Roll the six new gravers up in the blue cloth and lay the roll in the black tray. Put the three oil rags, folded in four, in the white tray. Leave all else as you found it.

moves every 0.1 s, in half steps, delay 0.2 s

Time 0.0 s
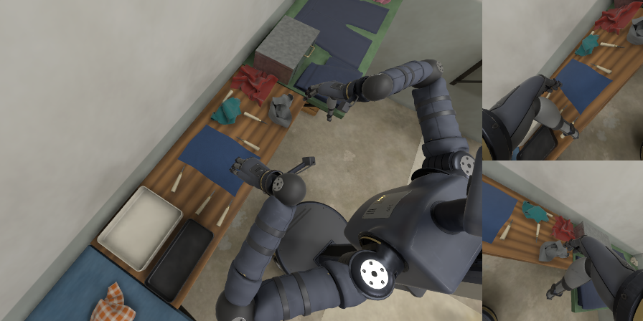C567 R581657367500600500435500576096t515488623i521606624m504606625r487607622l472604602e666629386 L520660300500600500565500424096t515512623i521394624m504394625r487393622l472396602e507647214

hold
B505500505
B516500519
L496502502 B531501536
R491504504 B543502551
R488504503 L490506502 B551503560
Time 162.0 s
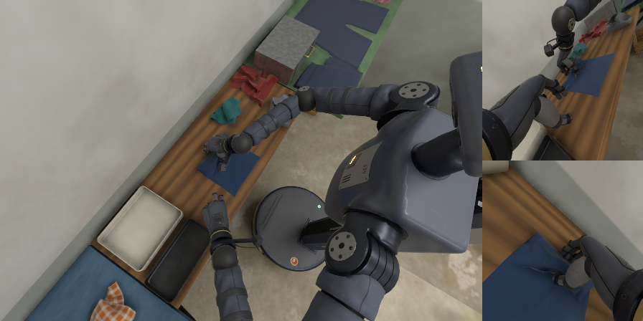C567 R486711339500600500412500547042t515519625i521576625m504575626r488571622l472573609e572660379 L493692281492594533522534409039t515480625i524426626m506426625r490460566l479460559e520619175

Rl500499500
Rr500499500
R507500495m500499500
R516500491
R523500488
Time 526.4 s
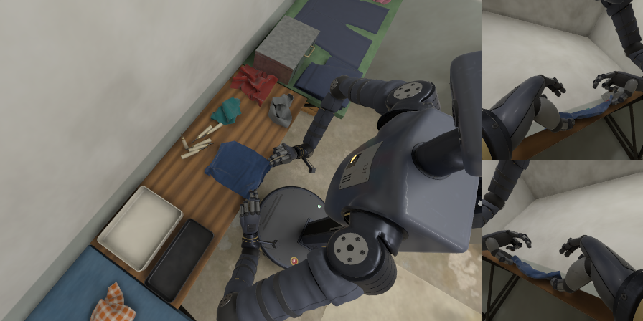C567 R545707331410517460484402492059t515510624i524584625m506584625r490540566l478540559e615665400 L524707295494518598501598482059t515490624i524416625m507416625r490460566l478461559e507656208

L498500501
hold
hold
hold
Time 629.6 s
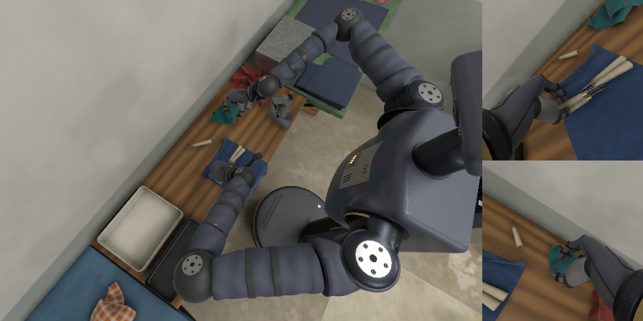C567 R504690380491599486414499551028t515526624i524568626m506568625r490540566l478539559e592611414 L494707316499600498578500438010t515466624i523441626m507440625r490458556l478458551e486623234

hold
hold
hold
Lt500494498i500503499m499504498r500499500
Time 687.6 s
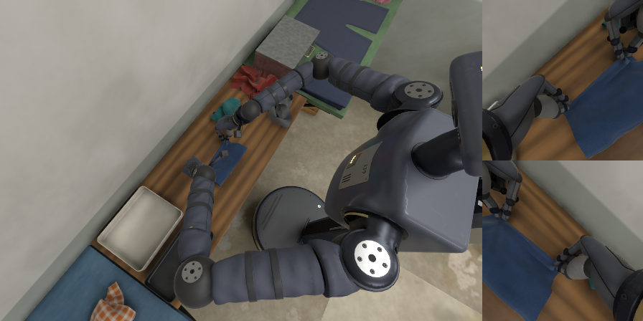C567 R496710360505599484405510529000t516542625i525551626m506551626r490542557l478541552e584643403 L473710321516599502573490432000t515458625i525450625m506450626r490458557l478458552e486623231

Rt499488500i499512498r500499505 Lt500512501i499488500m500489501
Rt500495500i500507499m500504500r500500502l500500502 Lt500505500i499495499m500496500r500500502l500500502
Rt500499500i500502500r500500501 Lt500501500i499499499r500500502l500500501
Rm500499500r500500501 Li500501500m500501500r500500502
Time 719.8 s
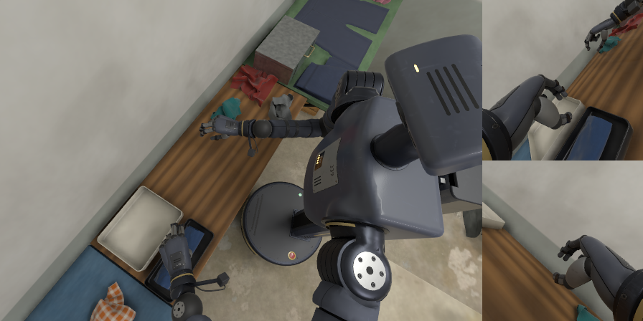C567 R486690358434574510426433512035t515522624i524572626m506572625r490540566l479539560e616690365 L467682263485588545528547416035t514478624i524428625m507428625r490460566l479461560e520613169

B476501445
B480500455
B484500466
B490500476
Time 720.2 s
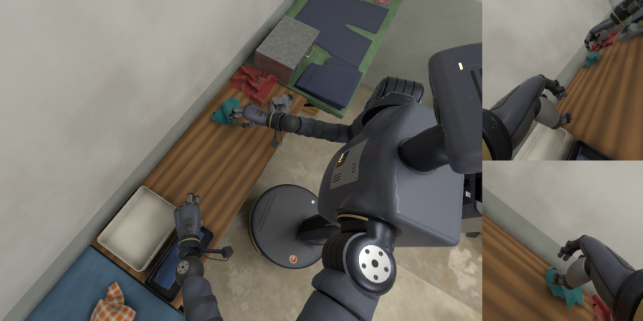C567 R515690373437574523430433526035t515522624i524572626m506572625r490540566l479539560e640690356 L476682284494588547510547412035t514478624i524428625m507428625r490460566l479461560e511613180

B496500488
R496502500 L497502499
hold
R499500498500498500500 L499500498
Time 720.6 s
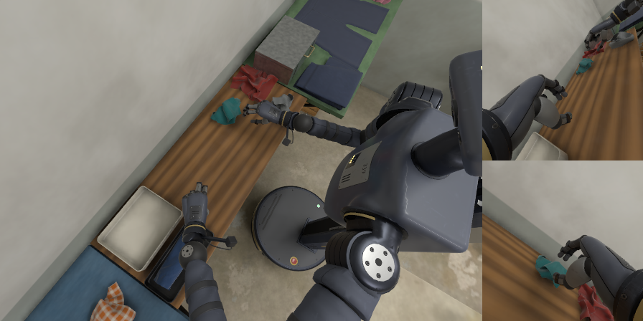C567 R521690376438574526432433529035t515522624i524572626m506572625r490540566l479539560e645690353 L479682288496588547507547412035t514478624i524428625m507428625r490460566l479461560e510613182

hold
hold
hold
hold
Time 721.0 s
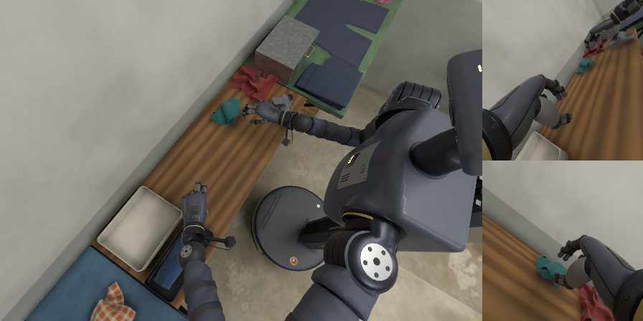C567 R521690376438574526431433528035t515522624i524572626m506572625r490540566l479539560e645690354 L479682288497588547507547412035t514478624i524428625m507428625r490460566l479461560e510613182

hold
hold
R492510508501502502500
R483520516501504502500
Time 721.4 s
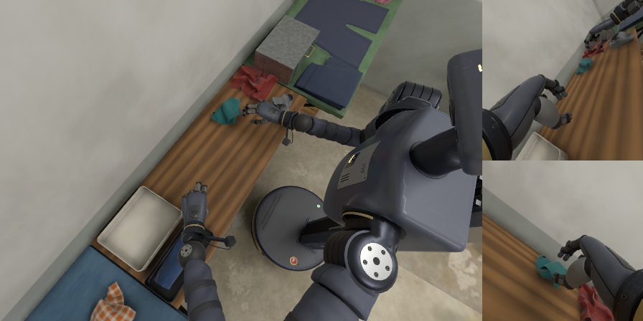C567 R521690376438574526431433529035t515522624i524572626m506572625r490540566l479539560e645690354 L479682288497588547506547412035t514478624i524428625m507428625r490460566l479461560e509613183

R473530524501506502500
R469536529502506504500t500499500
R469536529502506506500
R472534527502506504500
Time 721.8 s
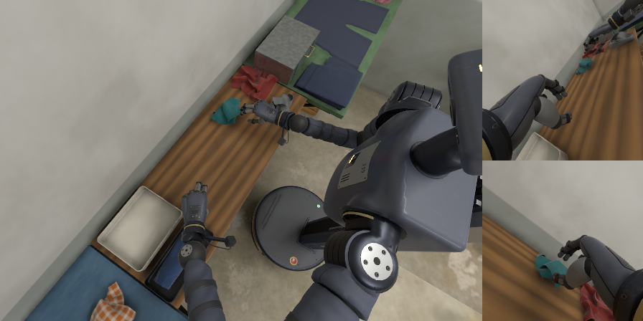C567 R516695380438573528433432530035t515522624i524572626m506572625r490540566l479539560e640692350 L479682288497588547506547412035t514478624i524428625m507428625r490460566l479461560e509613183

R476528521501506502500
R481520517503504503500
R488514512503504503500
R492510508502504504500
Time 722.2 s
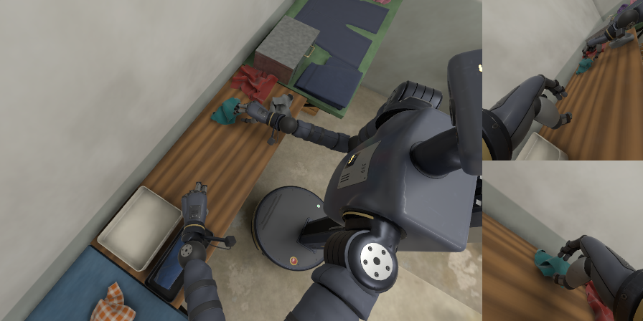C567 R510702385437571532437430532036t515521624i524572626m506572625r490540566l479539560e633693345 L479682288497588547506547412035t514478624i524428625m507428625r490460566l479461560e509613183

R491508508502504506500
R487510510502504506500
R485508511
R485506511501502502500
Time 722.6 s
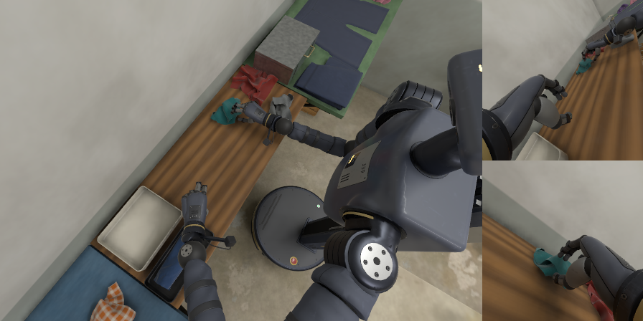C567 R508704388436568535440427533036t515521624i524572626m506572625r490540566l479539560e629694339 L479682288497588547506547412035t514478624i524428625m507428625r490460566l479461560e509613183

R486504513501502502500
R484500513
R483498512
R487500510
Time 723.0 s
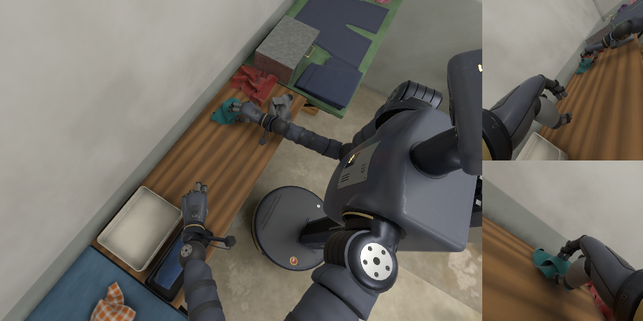C567 R504706390435567536442426533036t515521624i524572626m506572625r490540566l479539560e624694339 L479682288497588547506547412035t514478624i524428625m507428625r490460566l479461560e509613183

R495500509
R501496508
R507496512
R509496516
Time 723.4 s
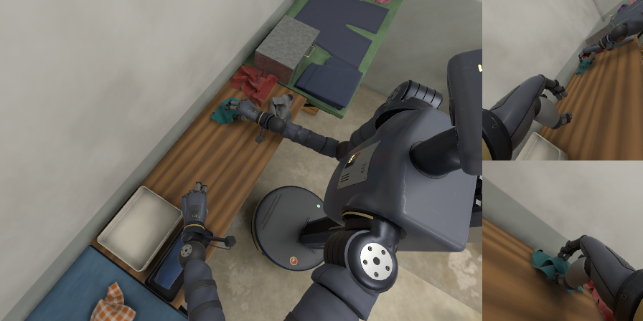C567 R502705392435567536441426533036t515521624i524572626m506572625r490540566l479539560e623694341 L479682288497588547506547412035t514478624i524428625m507428625r490460566l479461560e509613183

R512494517
R511492515
R510492513
R508492509
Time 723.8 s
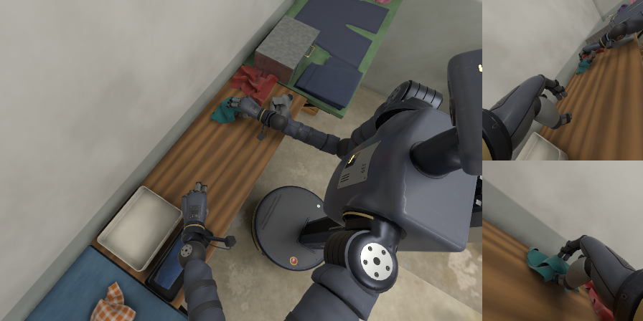C567 R504704396435567536442426533036t515521624i524572626m506572625r490540566l479539560e625694345 L479682288497588547506547412035t514478624i524428625m507428625r490460566l479461560e509613183

R506496504
hold
hold
hold
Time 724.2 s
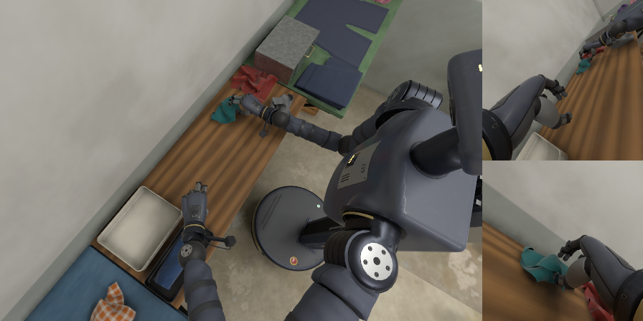C567 R505703397435567536442426533036t515521624i524572626m506572625r490540566l479539560e627694347 L479682288497588547506547412035t514478624i524428625m507428625r490460566l479461560e509613183

R498502505500502500500
R497504508500504500500
R499502507500504500500
R501502508500506500500t500503500i500498499m500497500
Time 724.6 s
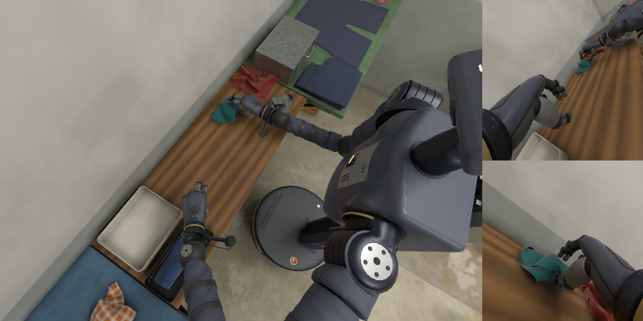C567 R505703398436567537442426534036t515521624i524572626m506572625r490540566l479539560e625694346 L479682288497588547506547412035t514478624i524428625m507428625r490460566l479461560e509613183

R504502509500506500500t500505499i500496499m500498499l500500499
R505500507500506500500t500503500i500496500m500497500
R504500505500506500500t500502500i500499500m500499500
R506500504t501508499i499497500m500496500r500501498l500501498
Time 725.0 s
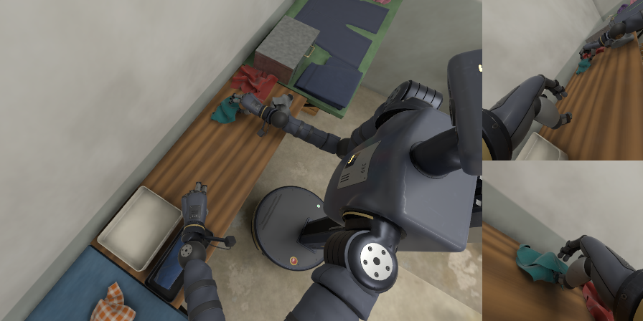C567 R506704400437567540444426536029t515525624i524568625m506570625r490540566l479539559e624694343 L479682288497588547506547412035t514478624i524428625m507428625r490460566l479461560e509613183

R505498502500502500500t500503500i500496500m500496500r500501500l500500501
R504498500500502500500t500503500m500496500r500500501l500500501
R506498498500502500500t499501501i500496500m500496501
R506498498i500495500m500496500
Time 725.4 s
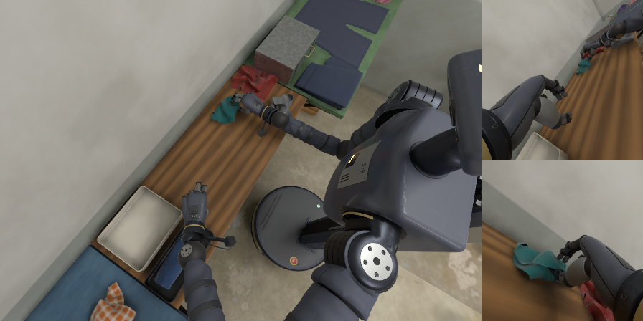C567 R507703401438567541444426537021t515529624i524565625m506565625r490541566l479539559e624694341 L479682288497588547506547412035t514478624i524428625m507428625r490460566l479461560e509613183

R503498497t500503500m500495500
R504500498t500504500i500495500m500495500
R506502498t500505500i500496500m500495500
Rt500504500i500495500m500495500
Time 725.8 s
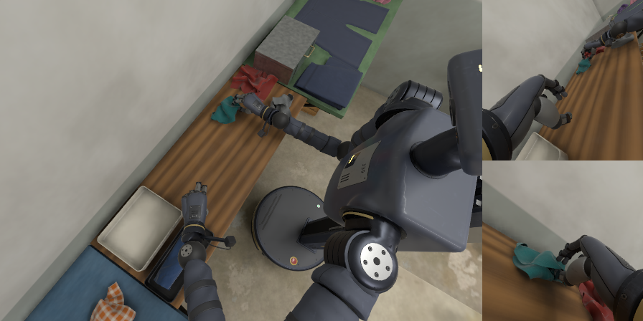C567 R508703400439567541444426538013t515532624i524559625m506560625r490540566l479539560e624694340 L479682288497588547506547412035t514478624i524428625m507428625r490460566l479461560e509613183

R503502497t500504500i500495500m500495500
Rt500504500i500495500m500495500
Rt500504500i500495500m500495500
Rt500505500i500494500m500495500
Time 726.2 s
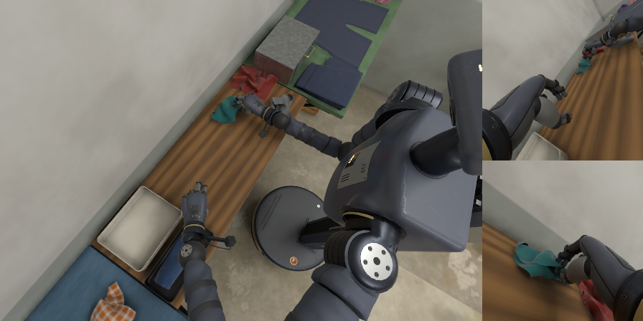C567 R508704399439567541444426538002t515537624i524554626m506554625r490540566l479539560e625694339 L479682288497588547506547412035t514478624i524428625m507428625r490460566l479461560e509613183

Rt500505500i500494499m500495500
Rt500506500m500495500
Rt500507499m500496499
Rt501512496i498494498m499494497r500500499l500500499
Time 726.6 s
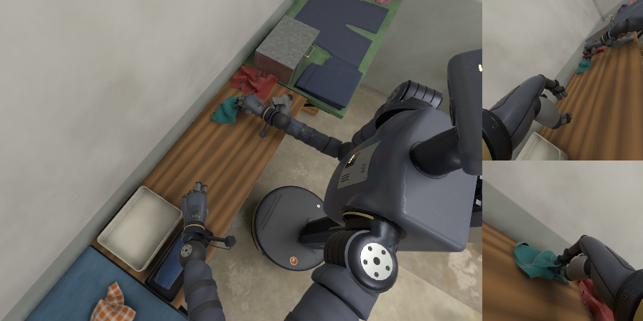C567 R508704400439567541444426538000t515538626i525550626m507550627r490540566l479539560e625694339 L479682288497588547506547412035t514478624i524428625m507428625r490460566l479461560e509613183

Rt502521492i496490496m498490494r500500497l501500497
Rt502527489i495487495m498487492
Rr500500497
Rr500500497l501500497
Rr500500497
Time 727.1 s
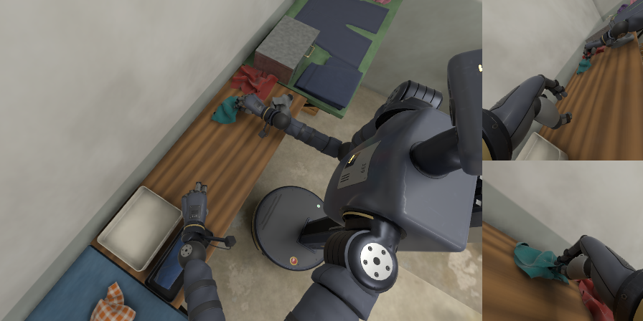C567 R508704400439567541444426538000t514540625i524547625m505549626r490540564l479539557e625694339 L479682288497588547506547412035t514478624i524428625m507428625r490460566l479461560e509613183

Rr500500497
Rr500500497l500500498
R501486497500498500500l500500498
R502464495499494498500r500501497l500501498
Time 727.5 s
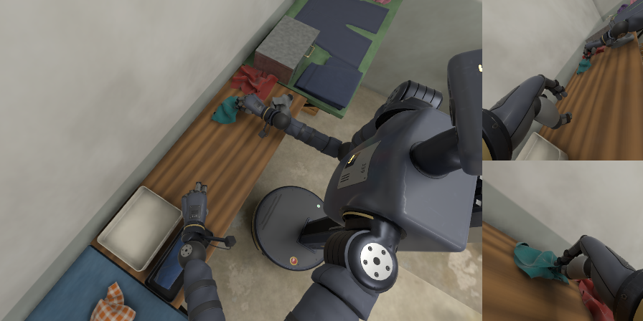C567 R508704400439567541444426538000t514540625i525546624m506549626r491540560l480539554e625694339 L479682288497588547506547412035t514478624i524428625m507428625r490460566l479461560e509613183

R504442489498490496500e532494575
R504430485498488496500l500501499e532488589
R503430481497486497500r499501499l500501499
R502434480497486497500
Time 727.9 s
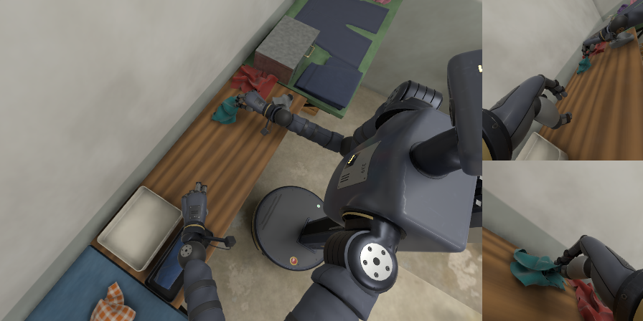C567 R509694398438568538441427535000t514540625i525546624m506549626r491541557l479540552e630693353 L479682288497588547506547412035t514478624i524428625m507428625r490460566l479461560e509613183

R501438478498484496500r499501499l500501499 L501500502498498496500
R499438477498484496500r500502499 L502502506499498492500t501501500m500499500
R498438475498482496500 L503502512496496486500
R496440471498482496500 L504504515495494483500i500499500
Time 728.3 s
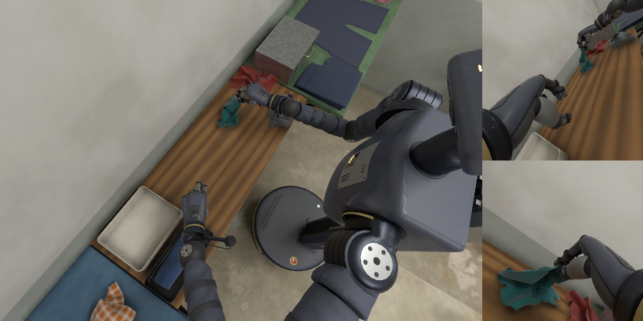C567 R509680393436571530436429529000t514540625i525546624m506549626r490542556l478541551e632688369 L479682289498589547508547412035t514478624i524428625m507428625r490460566l479461560e509613183

R496440471498482496500 L508504518495492478500t500501500
R495442467498482496500 L508504518496492476500
R495442467498482496500 L506504519497492473500
R494444466498482496500 L509506520498490470500m500499500e482502519
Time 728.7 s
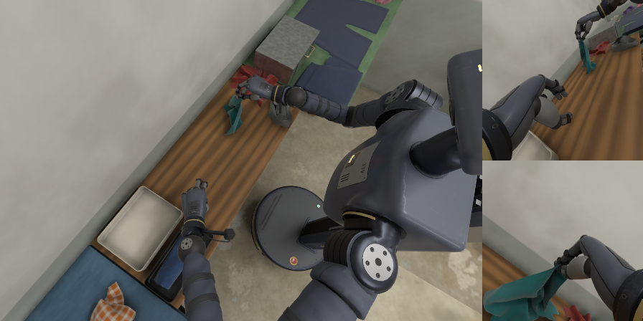C567 R508666386434573520430431521000t514540625i525546624m506549626r490543556l478542551e629682382 L481683292509589544519542411037t515479624i524427626m507427625r490460566l479461560e505611187

R493446464498482496500 L509506522498488470500
R493448459499480498500 L509508520501488471500t500501500i500499500
R491448454499480498500 L508506518503488472500
R489446448499480498500 L508506518503488472500
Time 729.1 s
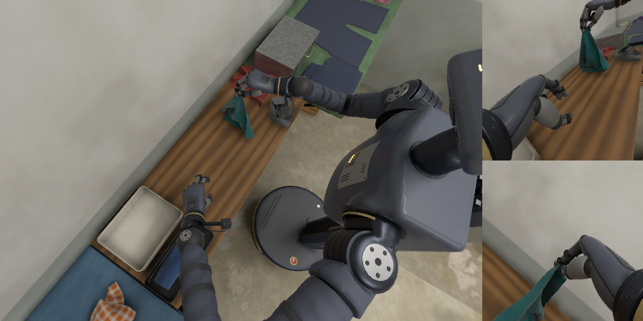C567 R507654377434575511426433511000t514540625i525546624m506549626r490543556l478542551e622676391 L483685297526586544535535413037t515479624i524427626m507426625r490460566l479461560e501611192

R486444443499478498500 L507506517502490475500
R486446441499478498500 L506506513504490479500t500501500
R486450443499480498500 L505504511504492483500
R488456446499482498500 L503502507502494488500
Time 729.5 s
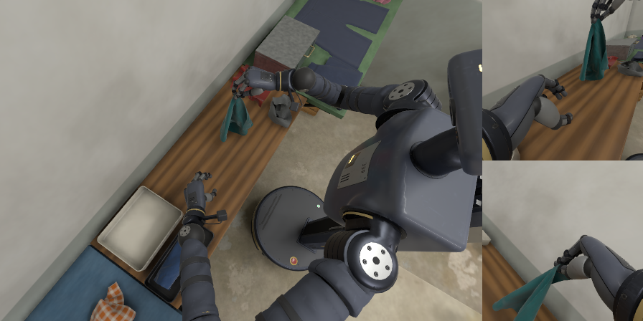C567 R504642365434576500424434500000t513540625i524546624m506549626r490543556l478542551e609670395 L485686301538578549548528417039t515480624i524426626m507426625r490460566l479461560e499614195

R490464456499484498500i496492496 L502500504502496495500
R493476468499488498500
R495486483500494500500
R498494494 L501500502500500500500
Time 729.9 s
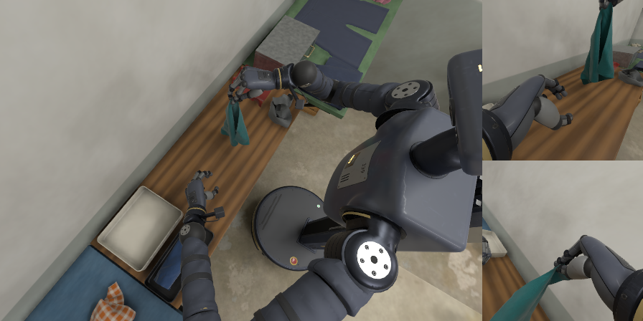C567 R502634354436577492424436490000t513540625i524545624m506549626r490543556l478542551e599666396 L486686302542574552554526420039t515481624i524426626m507426625r490460566l479461560e499615195

R500498500500498500500
hold
hold
hold
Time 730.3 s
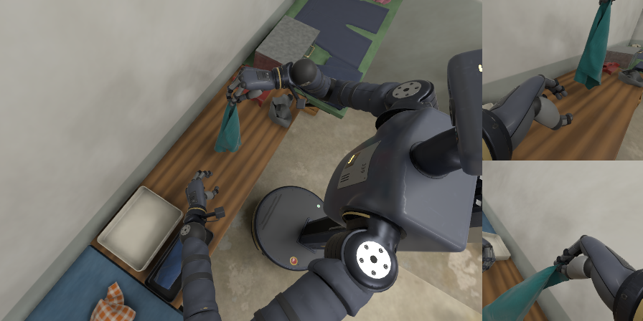C567 R502632352437577490424436488000t513541625i525546624m506550627r490543556l478542551e598665396 L486686303542574552554526420039t515481624i524426626m507426625r490460566l479461560e499615195

hold
hold
hold
hold
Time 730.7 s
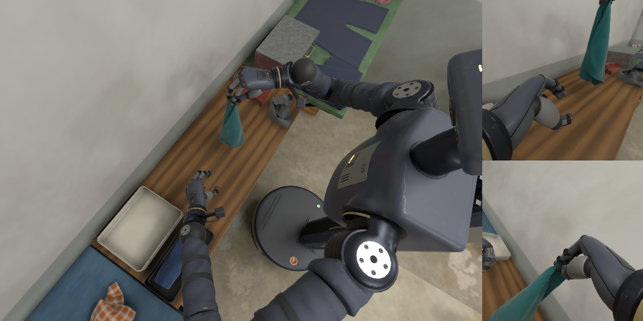C567 R502632352437577490424436488000t513541625i525546624m506550627r490543556l478542551e598665396 L486686303542574552554526420039t515481624i524426626m507426625r490460566l479461560e499615195

hold
hold
hold
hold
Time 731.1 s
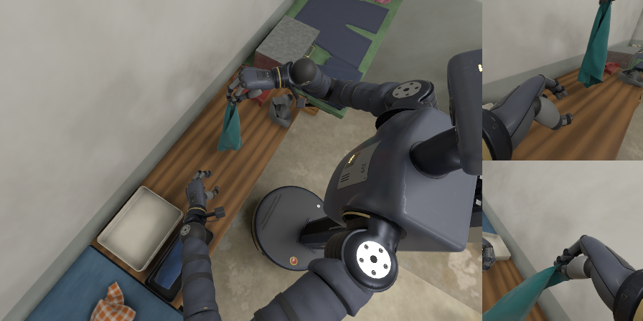C567 R502632352437577490424436488000t513541625i525546624m506550627r490543556l478542551e598665396 L486686303542574552554526420039t515481624i524426626m507426625r490460566l479461560e499615195

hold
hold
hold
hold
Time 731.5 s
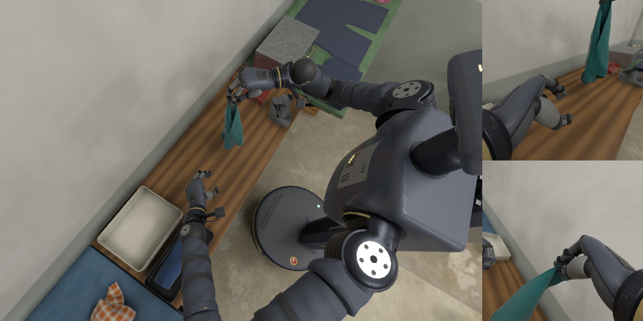C567 R502632352437577490424436488000t513541625i525546624m506550627r490543556l478542551e598665396 L486686303542574552554526420039t515481624i524426626m507426625r490460566l479461560e499615195

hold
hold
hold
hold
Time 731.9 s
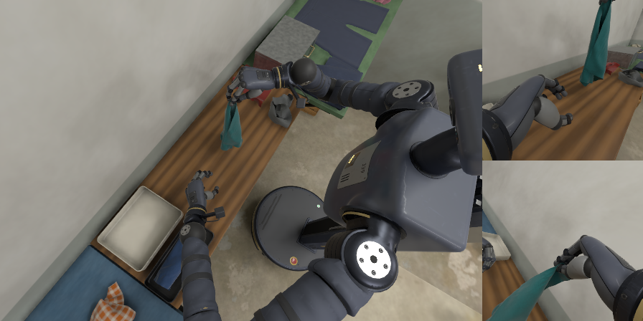C567 R502632352437577490424436488000t513541625i525546624m506550627r490543556l478542551e598665396 L486686303542574552554526420039t515481624i524426626m507426625r490460566l479461560e499615195

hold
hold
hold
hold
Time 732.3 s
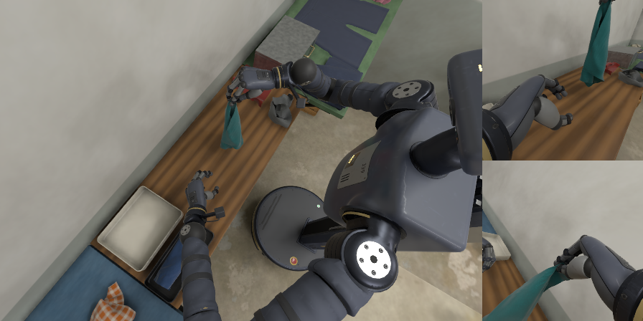C567 R502632352437577490424436488000t513541625i525546624m506550627r490543556l478542551e598665396 L486686303542574552554526420039t515481624i524426626m507426625r490460566l479461560e499615195

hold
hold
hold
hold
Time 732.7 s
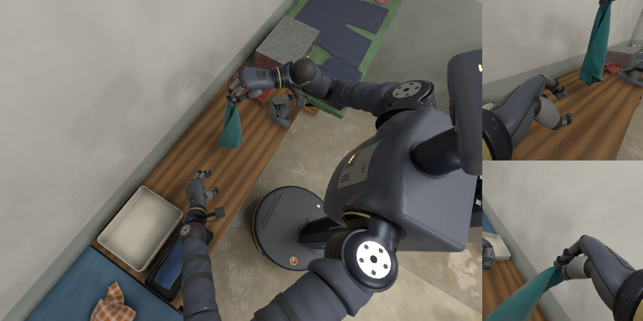C567 R502632352437577490424436488000t513541625i525546624m506550627r490543556l478542551e598665396 L486686303542574552554526420039t515481624i524426626m507426625r490460566l479461560e499615195

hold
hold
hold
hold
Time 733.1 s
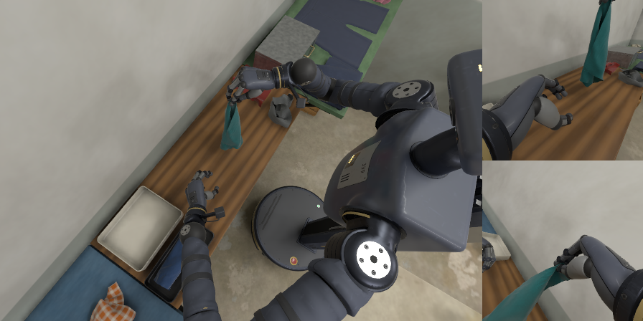C567 R502632352437577490424436488000t513541625i525546624m506550627r490543556l478542551e598665396 L486686303542574552554526420039t515481624i524426626m507426625r490460566l479461560e499615195

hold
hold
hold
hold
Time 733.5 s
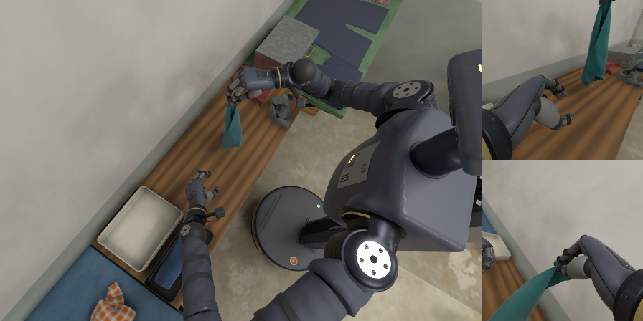C567 R502632352437577490424436488000t513541625i525546624m506550627r490543556l478542551e598665396 L486686303542574552554526420039t515481624i524426626m507426625r490460566l479461560e499615195

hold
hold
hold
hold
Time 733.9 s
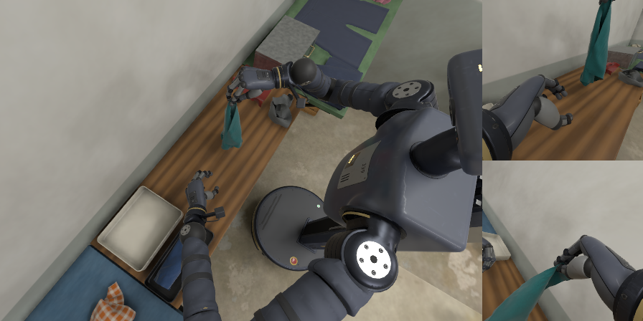C567 R502632352437577490424436488000t513541625i525546624m506550627r490543556l478542551e598665396 L486686303542574552554526420039t515481624i524426626m507426625r490460566l479461560e499615195

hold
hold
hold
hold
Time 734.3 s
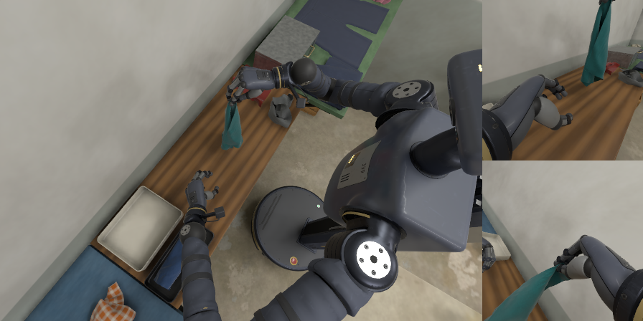C567 R502632352437577490424436488000t513541625i525546624m506550627r490543556l478542551e598665396 L486686303542574552554526420039t515481624i524426626m507426625r490460566l479461560e499615195

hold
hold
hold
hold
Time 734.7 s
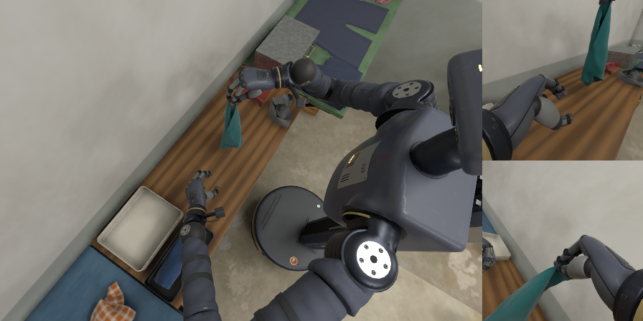C567 R502632352437577490424436488000t513541625i525546624m506550627r490543556l478542551e598665396 L486686303542574552554526420039t515481624i524426626m507426625r490460566l479461560e499615195

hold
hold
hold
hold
